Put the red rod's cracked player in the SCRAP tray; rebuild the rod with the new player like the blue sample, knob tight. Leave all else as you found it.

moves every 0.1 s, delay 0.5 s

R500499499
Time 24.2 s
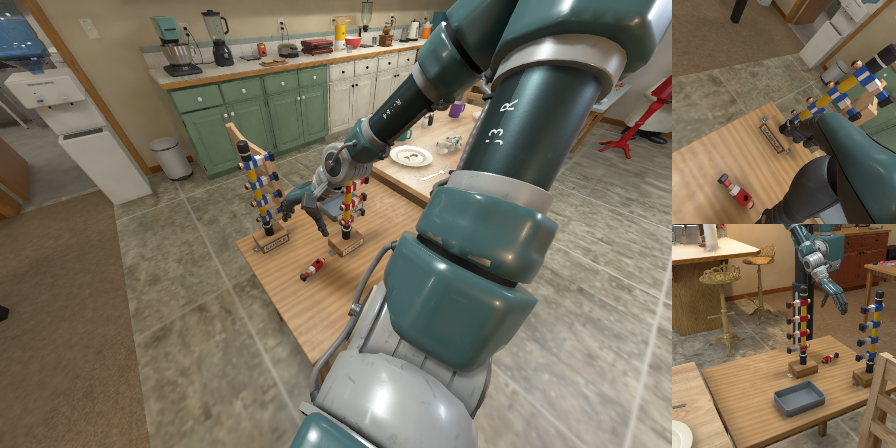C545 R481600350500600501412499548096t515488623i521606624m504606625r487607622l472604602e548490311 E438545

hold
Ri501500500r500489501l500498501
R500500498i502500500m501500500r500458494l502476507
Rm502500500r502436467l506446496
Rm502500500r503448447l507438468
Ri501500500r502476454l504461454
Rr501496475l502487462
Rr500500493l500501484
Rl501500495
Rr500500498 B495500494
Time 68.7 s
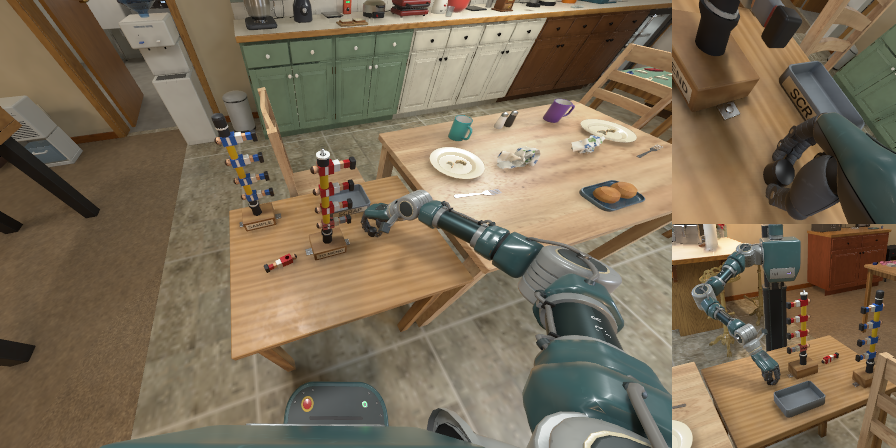C552 R533658371500600500429500570024t515524624i524563625m507563625r490542560l479540554e595588289 E500551

R499474499500501500500t500491500i500512500m500513500l500499504e506486502
R499461499500503500500t500495500
R499453499499503500500r500500502
R498446499498505502500r500500502l500500502
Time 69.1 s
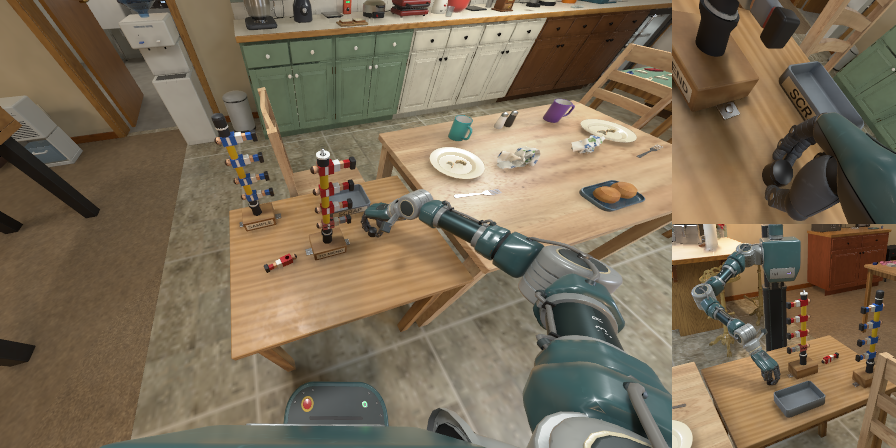C552 R533658371500600500429500570028t515522624i524566625m507566625r490542560l479540554e595588289 E500551

R497443499496508504500r500500502
R497442498496510504500i499501500
R495442498496510505500r500499501e506478502
R493443497496510505500r500499501e504478503
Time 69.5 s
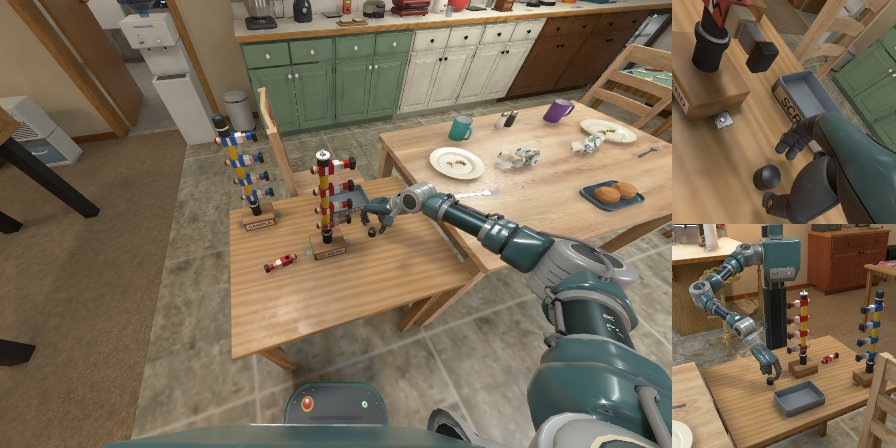C552 R533646371500600500430500572048t515515624i524577625m507578625r490542562l478539558e598581289 E500551

R490444496496511505500e501479505
R487445494497510504500r500499501e499480506
R485445493497510504500e497481507
R483445492497510504500e495481508
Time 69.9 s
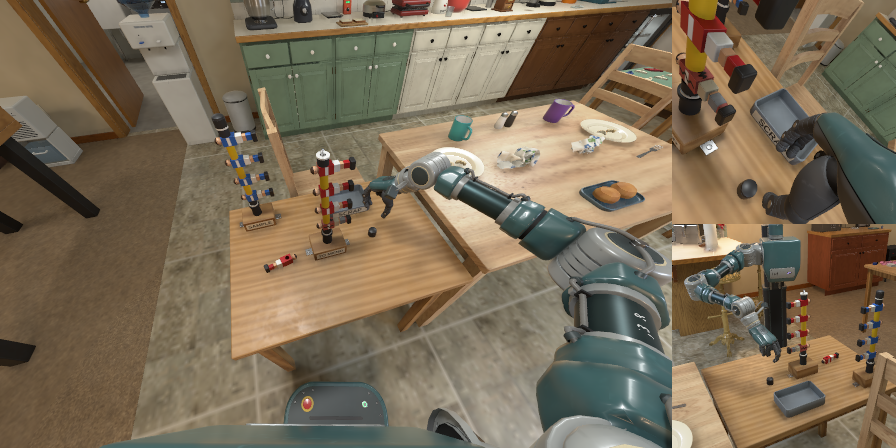C552 R532623370494600496439500579049t515515624i524578625m507579625r490542564l478539560e602573289 E500551

R481446492498510504500e494478509
R479447492498509504500
R478449491498509505500
R471455489497508508500
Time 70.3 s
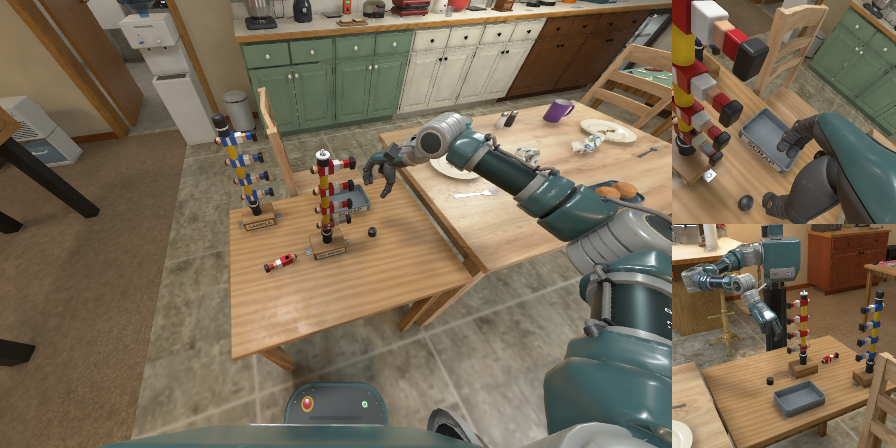C552 R528602369487599493450500587049t515515624i523579625m507579625r490541565l478539560e602566291 E500551

R465465486497507510500
R465478487497504509500
R471488489497502508500
R483496493
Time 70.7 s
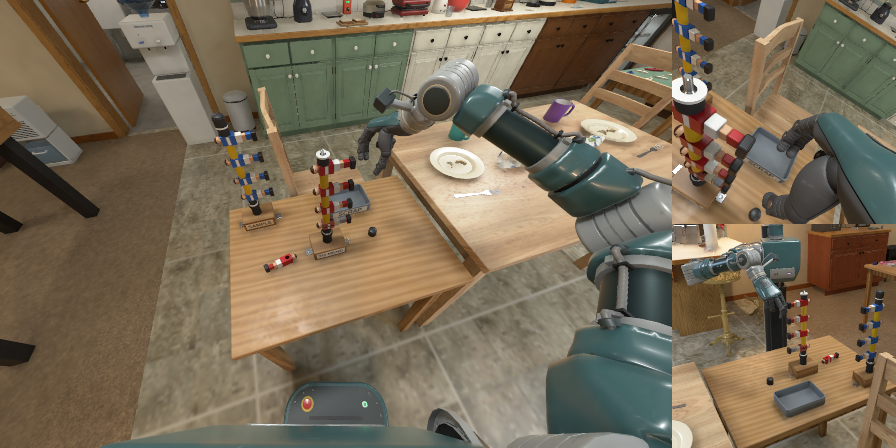C552 R521580366479598492463500593049t515515624i523579625m507579625r490540566l478539560e600557294 E500551

hold
hold
R499499499
R498501499t500503500i500498500m500497500
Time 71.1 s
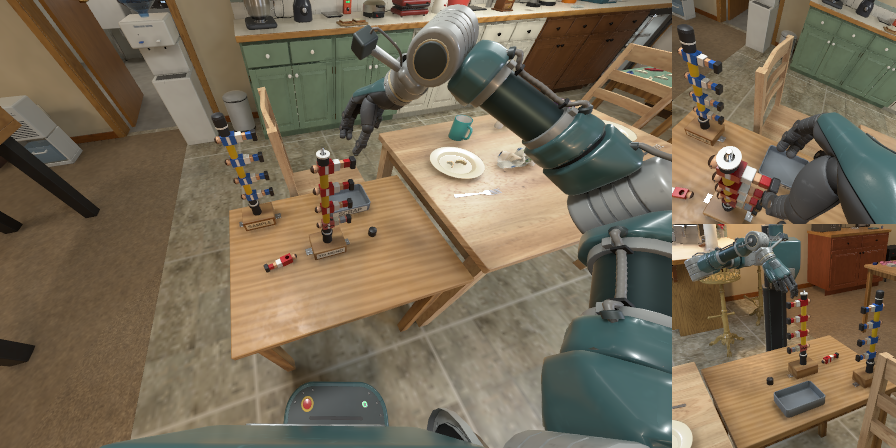C552 R506564361465593490472500596049t515515624i523579625m507579625r490540566l478539560e594552300 E500551

R493508498500499500500t500505500i500495500m500495500
R489517496t500505500
R485524495500498500500t500505500i500496500m500495500
R484526495t500504500i500496500m500495500e497512502
